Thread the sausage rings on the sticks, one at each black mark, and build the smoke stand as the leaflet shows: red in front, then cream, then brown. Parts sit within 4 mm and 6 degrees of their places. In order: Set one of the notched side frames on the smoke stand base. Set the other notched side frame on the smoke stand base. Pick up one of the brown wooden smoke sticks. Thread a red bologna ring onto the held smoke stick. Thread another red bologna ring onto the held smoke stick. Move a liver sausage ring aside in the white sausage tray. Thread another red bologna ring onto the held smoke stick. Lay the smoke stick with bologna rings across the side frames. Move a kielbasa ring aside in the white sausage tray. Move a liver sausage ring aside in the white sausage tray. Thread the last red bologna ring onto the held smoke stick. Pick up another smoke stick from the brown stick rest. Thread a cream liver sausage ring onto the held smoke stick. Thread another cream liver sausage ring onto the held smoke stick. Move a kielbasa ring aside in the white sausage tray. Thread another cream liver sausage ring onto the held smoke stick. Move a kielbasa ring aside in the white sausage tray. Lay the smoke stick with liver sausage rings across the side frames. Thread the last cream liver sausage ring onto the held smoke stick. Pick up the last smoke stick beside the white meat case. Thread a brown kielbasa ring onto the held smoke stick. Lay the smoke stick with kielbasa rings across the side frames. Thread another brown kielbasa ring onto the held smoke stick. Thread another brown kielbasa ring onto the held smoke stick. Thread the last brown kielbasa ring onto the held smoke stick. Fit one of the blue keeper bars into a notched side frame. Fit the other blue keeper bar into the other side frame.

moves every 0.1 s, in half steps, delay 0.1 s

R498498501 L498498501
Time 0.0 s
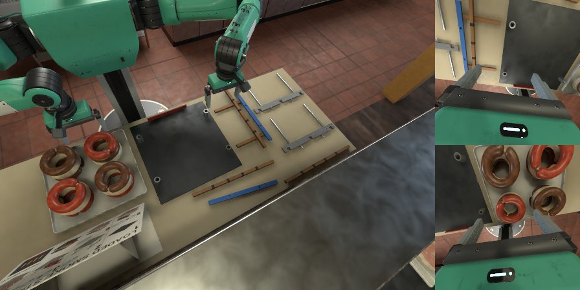C562 R405662340499600500411499455110e314619321 L518659381500600501411500454110e541617470

R498494501 L498494501
R498484501e502488499 L496482502e500486496
R496470502e500472500 L496468502e500470496
R497458503e500460500 L497456503e500460496
R497448503e502456499 L499448503e500456496
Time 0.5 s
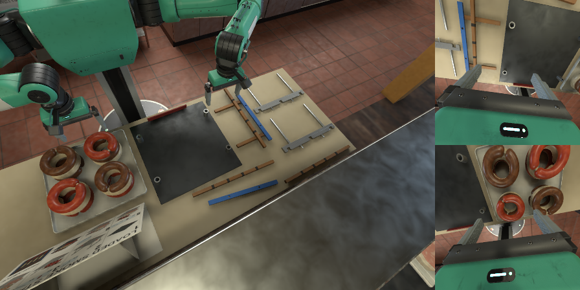C562 R405657340499600500411499455110e314616321 L518654381500600501411500454110e541614470

R498444501e502454499 L498446501e499454494
R498452501e502458499 L498452501e499454494
R498456501e502458499 L498456501e500456496
R498456501e502458499 L498454501e500456496
R498454501e500456500 L496452502e500454496
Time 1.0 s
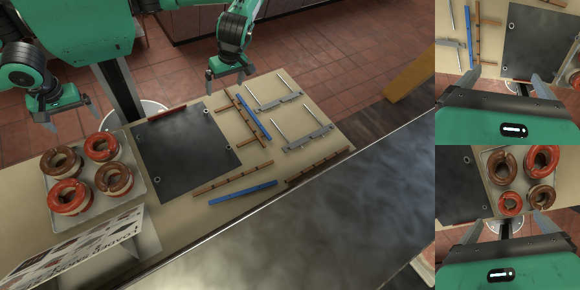C562 R405643340499600500411499455110e314603321 L518641381500600501411500454110e541601470

R496456502e500458500 L496454502e500456496
R496456502e500458500 L498454501e500458496
R496460502e502462499 L498460501e500460496
R498470501e502466499 L496470502e501462497
R498484501 L496484502e500478496
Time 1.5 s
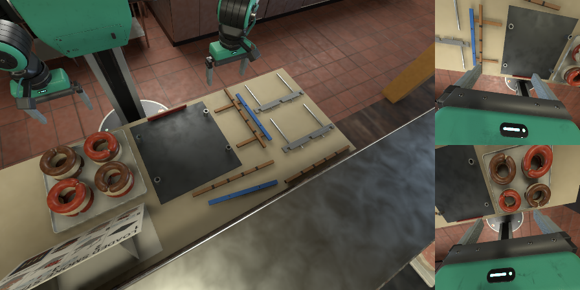C562 R405632340499600500411499455110e314591321 L518629381500600501411500454110e541589470

Le500494496
hold
hold
hold
hold
B502504500
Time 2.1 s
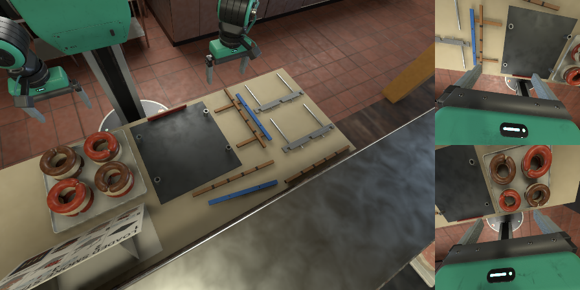C562 R405631340499600500411499455110e314589321 L518629381500600501411500454110e541587470

B508514500
B515526500
B521537500
L512504503 B526546501
B529550501
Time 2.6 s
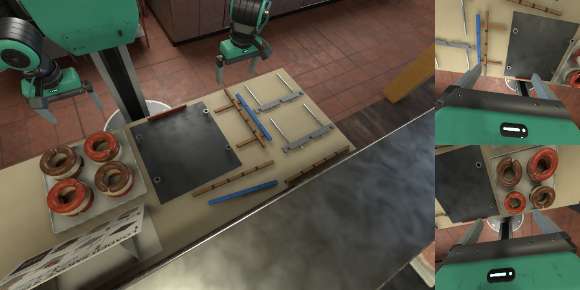C562 R416631339500600500411500455110e326589320 L529628380500600501411501454110e553587469

B529551500
B528549500
B525543501
B520534501
B513524500
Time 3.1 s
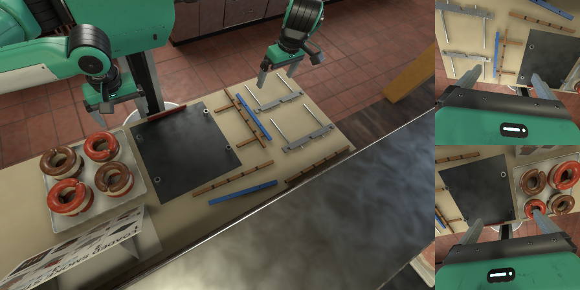C562 R448631338499600500411499455110e356589318 L561629379500600501411500454110e583587468

B506512500
hold
hold
hold
hold
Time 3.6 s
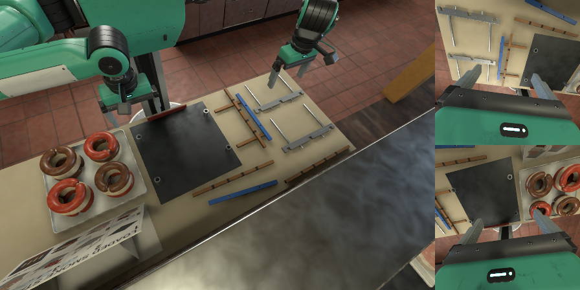C562 R454631338499600500411499455110e363589318 L567628379500600501411500454110e590586468

hold
hold
hold
hold
hold
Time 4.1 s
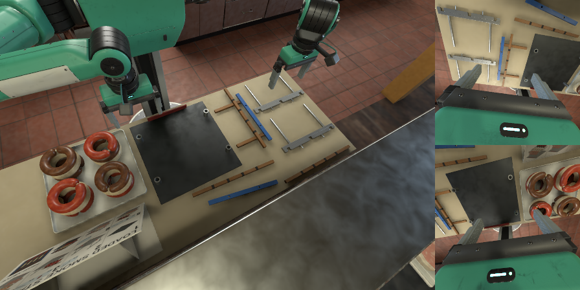C562 R455631338499600500411499455110e364589318 L568628379500600501411500454110e590587468

R492500502500510500460 L503512512500492500460
R485500500502524499500 L511530524500480500460
R478498499502538499500 L517550538500468500460
R471498500503548501500 L522564547500460500471
R467500500504556500500 L528576557500452500500
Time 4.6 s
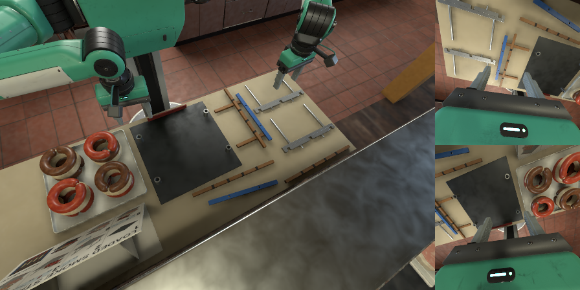C562 R451631337499600501403500475070e359589319 L571637385500600501421501439055e591592477

R465500496504560500500 L531584563500446500500
R463500497504564500500e461496511 L532588565498444501500
R464502499504564500500e457494513 L532588565500444500500
R466502498504562500500 L532588565500444500500
R465502496504562500500 L531588563500446500500
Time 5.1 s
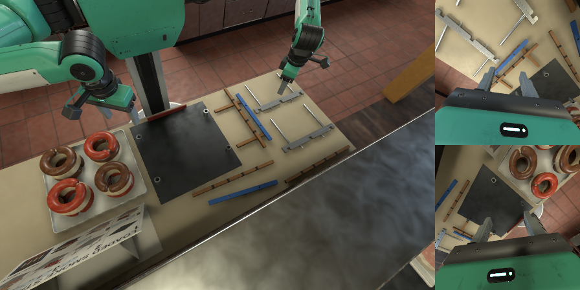C562 R443632337501600505404499527070e350588321 L579658400500600501456500410054e590599492

R465502496504564500500 L533588562500446500500
R465502496504564500500 L532588565500444500500
R463502497505562502500 L532588565499444498500
R463504497505562502500e460498518 L532588565499446498500
R463506497504564500500 L532586560500448500500
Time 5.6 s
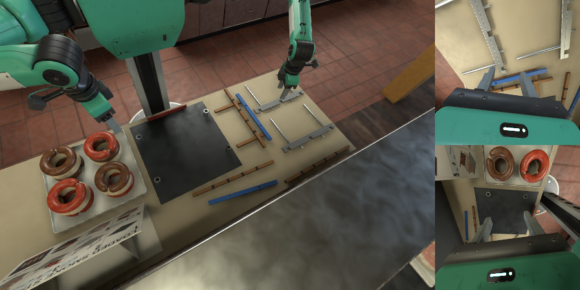C562 R434633335504600508436497577070e339590326 L588684417500600501508501400054e585604507

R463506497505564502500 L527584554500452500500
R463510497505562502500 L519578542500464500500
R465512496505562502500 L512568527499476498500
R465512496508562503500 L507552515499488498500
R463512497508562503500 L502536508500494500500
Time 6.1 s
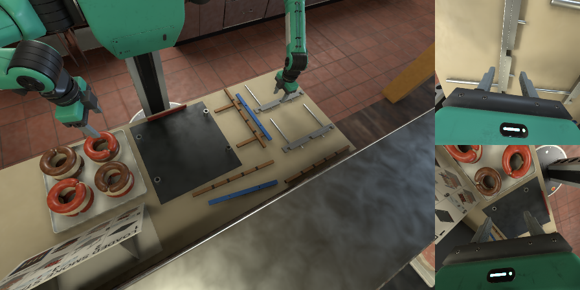C562 R425635334507599509491492599070e327591332 L595706430500600501545500411054e584606510

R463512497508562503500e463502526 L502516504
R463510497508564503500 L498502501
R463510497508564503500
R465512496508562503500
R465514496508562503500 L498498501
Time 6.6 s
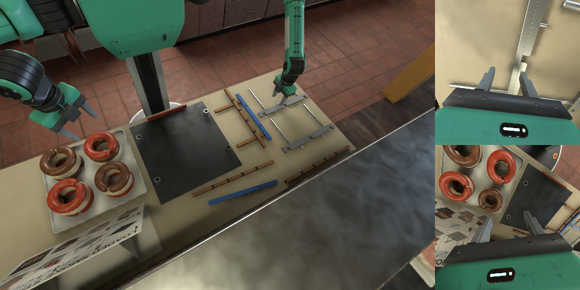C562 R415639333510599511549485586070e317593339 L596711431500600501548501412054e585606509

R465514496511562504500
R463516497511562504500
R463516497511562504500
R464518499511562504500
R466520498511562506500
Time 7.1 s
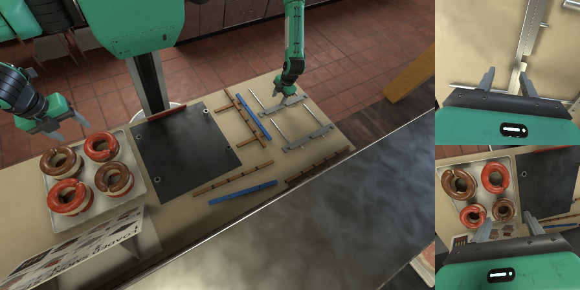C562 R406643331514598513589482542070e308597347 L596711431500600501547501412054e585606509

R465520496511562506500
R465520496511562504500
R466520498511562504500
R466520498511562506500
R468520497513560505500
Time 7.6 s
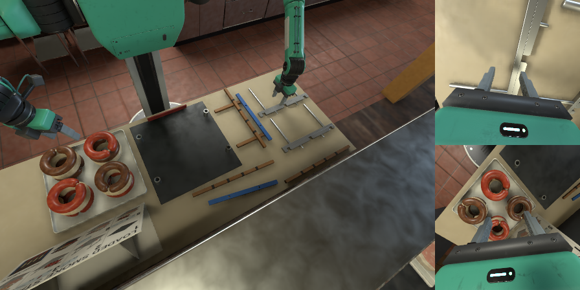C562 R397649330518597514597485483070e300600356 L596711431500600501547501412054e585606509

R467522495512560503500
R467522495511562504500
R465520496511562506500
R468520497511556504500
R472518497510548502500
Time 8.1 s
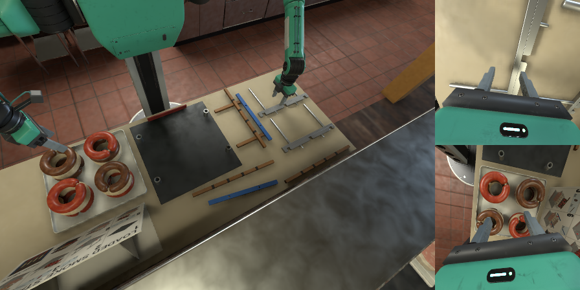C562 R388655329521597514571494430070e294602365 L596711431500600501547501412054e585606509

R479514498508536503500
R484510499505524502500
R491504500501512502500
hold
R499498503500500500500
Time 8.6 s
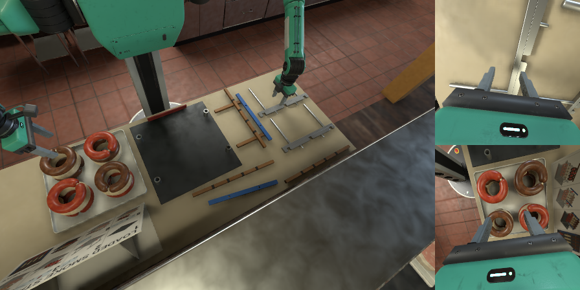C562 R384659328523597512547500412070e291603370 L596711431500600501547501412054e585607509

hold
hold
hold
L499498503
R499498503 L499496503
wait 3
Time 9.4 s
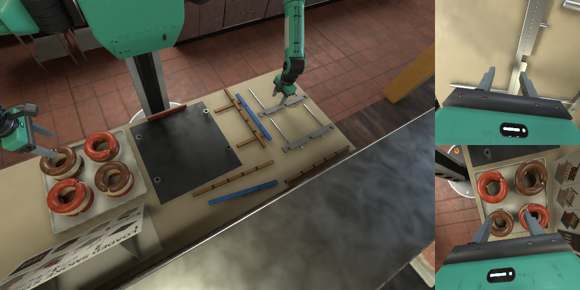C562 R384659328523597513547500412070e291603370 L596711431500600501547501412054e585606509

L510504493497500499500
L519510485
R498498501 L524516480497500499500e514504467
L522520481e513500466
L517520488
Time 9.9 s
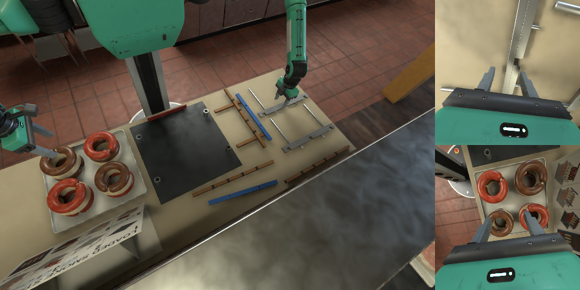C562 R384658328523597513547500412070e291603370 L600714428500600499547499412054e586607505

L505520498499500498500
L501512502
hold
hold
L498498501500500500460
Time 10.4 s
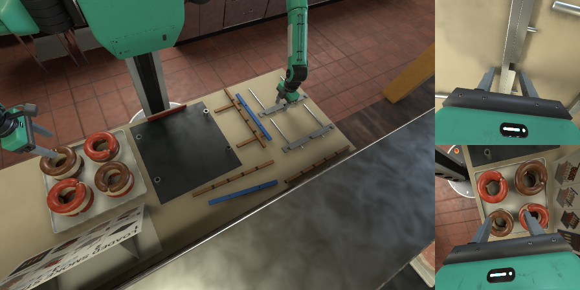C562 R383658328523597513547500412070e291603370 L602718427501600499547498412054e587608501

L498500501500500500460
L498500501500500500460
L498498501500500500490
L498498501500500500490
L498498501500500500490
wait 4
L501478502
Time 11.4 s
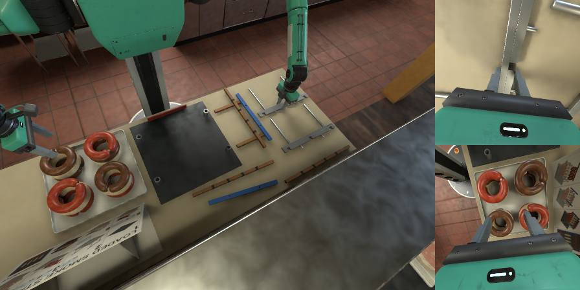C562 R383658328523597513547500412070e291603370 L601718426501600499547498412030e587608501

L498454501
L490426498496504502500
L474408492494512505500
L444408479490526511500
L416420466484540518500
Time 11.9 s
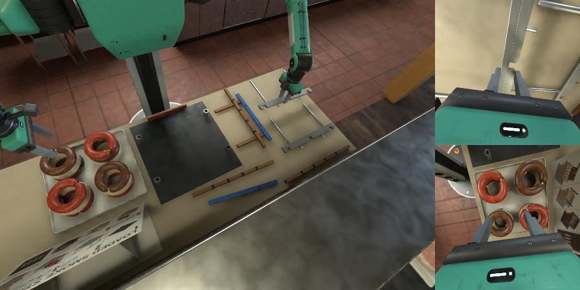C562 R383658328523597513547500412070e291603370 L595699424496600494538496408030e584605511

R498500501 L399432458480548523500
L392438457479550525500
L389440459479552525500
L387440459477552526500
L386440458477552526500
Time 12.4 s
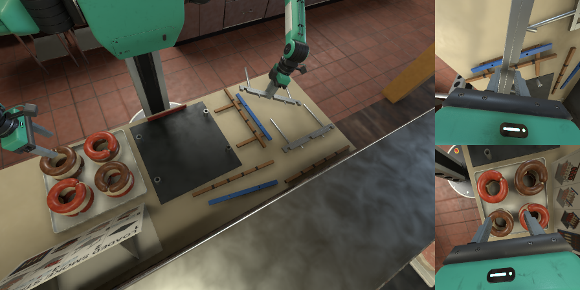C562 R383658328523597513547500412070e291603370 L567682412468593482495479402030e584604511

L386440458476550524500
L386442458474548525500e519496450
L386444458475548527500e521494440
L386448458475544527500e522496433
L385452456475540527500e519500425
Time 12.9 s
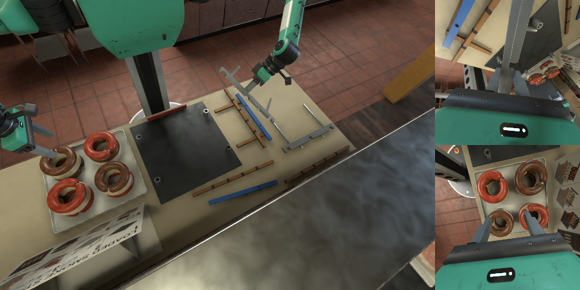C562 R383659328523597513547500412070e291602370 L539669401441579483463455418030e587604502

L384456452473534528500e518502419
L383460450471530529500
L385462451473526528500
L385464451474524530500
L386464449475520531500e500528399
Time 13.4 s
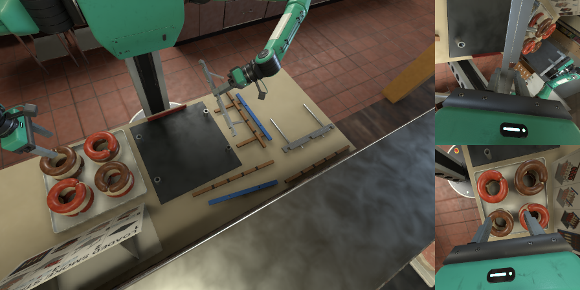C562 R383659328523597513547500412070e291603370 L508658388419557487457427446030e591605480

L386464449475518531500
L385466447474512530500
L387472446474506530500e476576410
L388482443472498526500e466592417
L390492438473490523500e455604421
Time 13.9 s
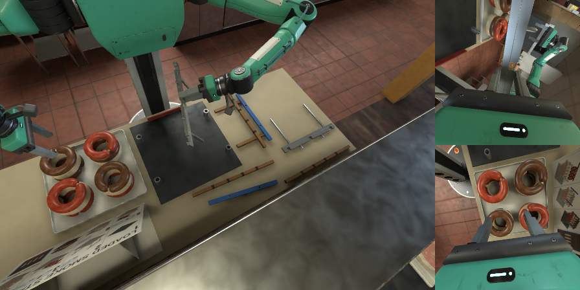C562 R383659328523596513547500412070e291603371 L477650373405530487474408471030e589618453

L392500433474482521500e451598428
L396508431474474521500e443586429
L399512432475470518500e438580432
L407518437478470514500e430582439
L427528452483474512500e432584463
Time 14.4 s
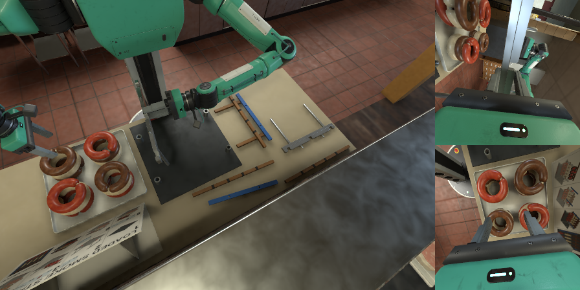C562 R383659328523597513547500412070e291603371 L449652354407508464494400492030e575642433

L449540466487482510500e440584488
L475542483492490506500e453572508
L491538495e468554517
L498522501
hold
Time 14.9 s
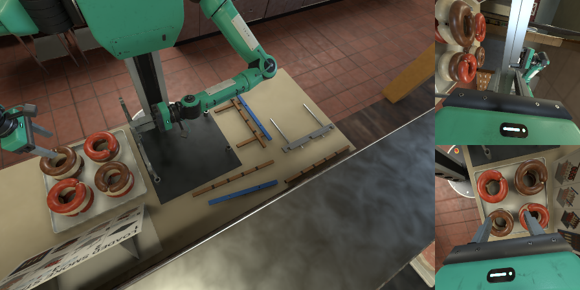C562 R383659328523596513547500412070e291603371 L440662347411500453500400500030e561661430

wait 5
L502496504
hold
hold
hold
L501500502498500501500
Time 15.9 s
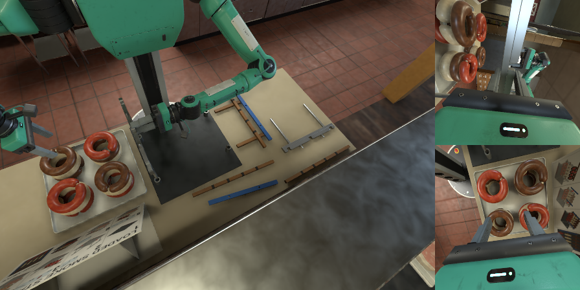C562 R383659328523596513547500412070e291603371 L440662347412500453500400500030e561662431

L503504501
L503506501496498502500
L503506503
L503508503499500503500
L503508501
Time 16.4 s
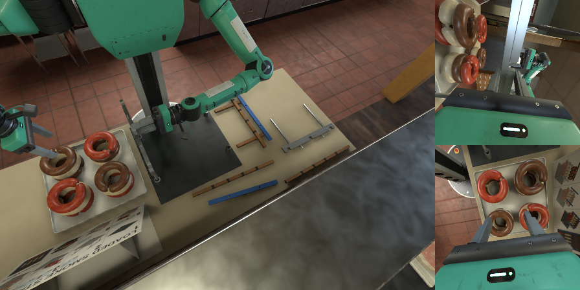C562 R383659328523596513547500412070e291603371 L440665347412498453501400501030e559666434

L501510502
L501508502
L502508504
L500508504
L499508503
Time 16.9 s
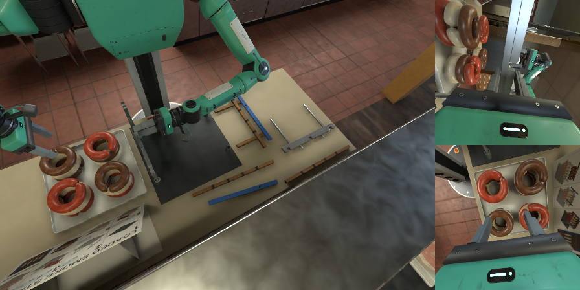C562 R383659328523596513547500412070e291603371 L440668347412498453502400501030e557670436

L501508502
L501508502
L501508502
L502508504
L500508504
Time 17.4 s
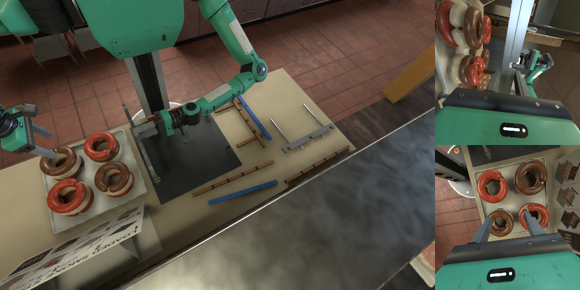C562 R383659328523596513547500412070e291603371 L440671347412498453502400501030e555672438

L499508503
L501508502
L501508502
L502508504
L502508504
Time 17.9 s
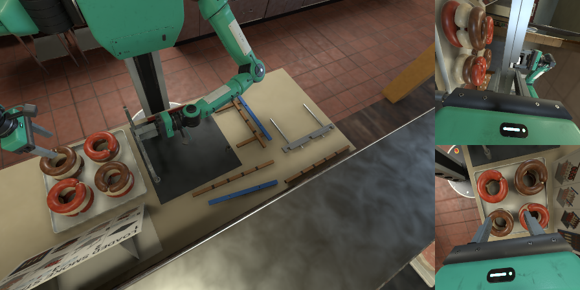C562 R383659328523596513547500412070e291603371 L440674347412498453502400501030e553674439

hold
hold
L501498502
hold
hold
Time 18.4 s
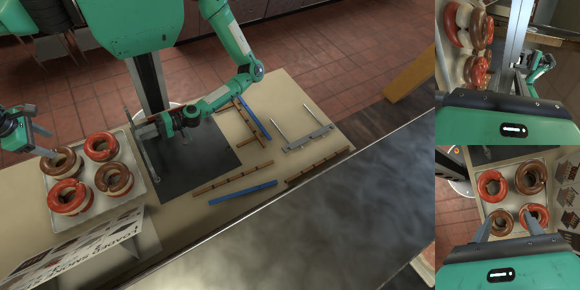C562 R383659328523596513547500412070e291603370 L440674347412498453502400501030e553675440

hold
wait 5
L502498504500500500520
hold
hold
hold
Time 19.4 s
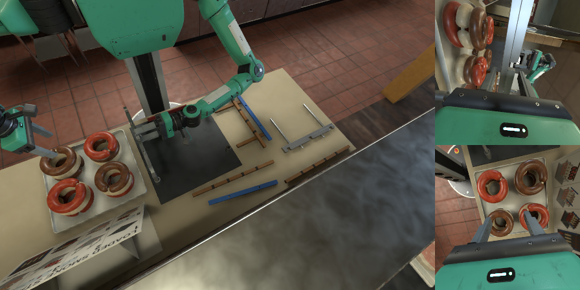C562 R383659328523596513547500412070e291603370 L440674347412498453502400501050e553675440

L504498505
L521498512
L541496518502500499504
L561488523508498498500
L579478523515498495500
